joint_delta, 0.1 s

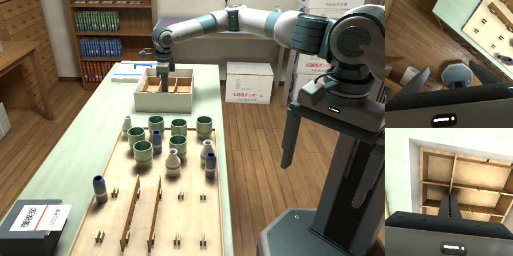R joints 101 112 -108 99 -95 83 34, 269 -749 33, 0 0 -100, -71 -70 0, 3. L joints 95 24 -73 104 -81 107 -98, 550 67 257, 0 0 -100, 0 -100 0, 128. Torso joints 654. Base. Camera 1013 223 632, -58 -62 -53, -73 68 0

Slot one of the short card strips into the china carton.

R502501489500497488500497 B500500500
